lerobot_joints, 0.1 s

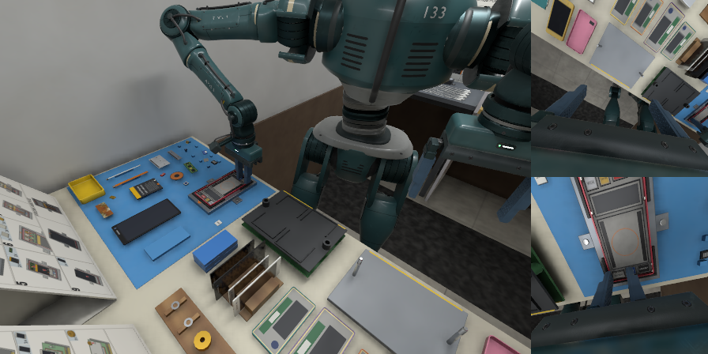R joints 73 80 -126 138 45 -61 91, 209 -299 32, 0 -1 -100, -35 -94 1, 24. L joints 86 45 -76 118 -87 101 -106, 386 157 272, 0 0 -100, 0 -100 0, 110. Torso joints 459. Base. Camera 763 -2 532, -73 -29 -62, -40 92 3
{"right_j1.pos": 73.3, "right_j2.pos": 80.4, "right_j3.pos": -125.6, "right_j4.pos": 137.7, "right_j5.pos": 44.7, "right_j6.pos": -60.7, "right_j7.pos": 91.5, "right_grip.pos": 22, "left_j1.pos": 86.0, "left_j2.pos": 44.9, "left_j3.pos": -75.9, "left_j4.pos": 118.4, "left_j5.pos": -87.1, "left_j6.pos": 101.2, "left_j7.pos": -106.5, "left_grip.pos": 100, "t1.pos": 458.7, "forward.pos": 0.0, "left.pos": 0.0, "turn_left.pos": 0.0}

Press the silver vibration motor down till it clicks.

{"right_j1.pos": 73.3, "right_j2.pos": 80.4, "right_j3.pos": -125.6, "right_j4.pos": 137.7, "right_j5.pos": 44.7, "right_j6.pos": -60.7, "right_j7.pos": 91.5, "right_grip.pos": 22, "left_j1.pos": 86.0, "left_j2.pos": 44.9, "left_j3.pos": -75.9, "left_j4.pos": 118.4, "left_j5.pos": -87.1, "left_j6.pos": 101.2, "left_j7.pos": -106.5, "left_grip.pos": 100, "t1.pos": 458.7, "forward.pos": 0.0, "left.pos": 0.0, "turn_left.pos": 0.0}
